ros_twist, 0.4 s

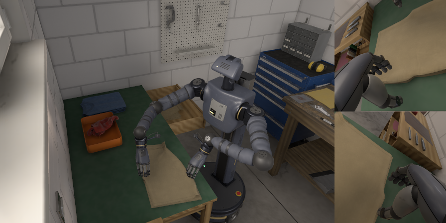R 656 -43 248, 0 0 -100, 47 88 0, 68, tips 15 5 125, 21 88 125, 4 88 126, -13 89 122, -28 90 109. L 436 130 231, -1 -1 -100, -100 -3 1, 68, tips 15 -6 124, 21 -88 125, 4 -89 125, -13 -88 122, -28 -91 109. Base. Camera 1172 766 1333, -52 -63 -58, -77 63 1

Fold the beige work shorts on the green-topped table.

right_twist: {linear: {x: 0.000, y: 0.001, z: -0.015}, angular: {x: 0.00, y: 0.00, z: 0.00}}
right_gripper: {position: 0.068}
right_thumb: {thumb_x: 0.000, thumb_y: 0.000, thumb_z: 0.000}
right_index: {index_x: 0.000, index_y: 0.000, index_z: 0.000}
right_middle: {middle_x: 0.000, middle_y: 0.000, middle_z: 0.000}
right_ring: {ring_x: 0.000, ring_y: 0.000, ring_z: 0.000}
right_little: {little_x: 0.000, little_y: 0.000, little_z: 0.000}
left_twist: {linear: {x: 0.016, y: -0.055, z: -0.001}, angular: {x: 0.01, y: -0.02, z: 0.65}}
left_gripper: {position: 0.068}
left_thumb: {thumb_x: 0.000, thumb_y: 0.000, thumb_z: 0.000}
left_index: {index_x: 0.000, index_y: 0.000, index_z: 0.000}
left_middle: {middle_x: 0.000, middle_y: 0.000, middle_z: 0.000}
left_ring: {ring_x: 0.000, ring_y: 0.000, ring_z: 0.000}
left_little: {little_x: 0.000, little_y: 0.000, little_z: 0.000}
cmd_vel: {linear: {x: 0.000, y: 0.000}, angular: {z: 0.000}}
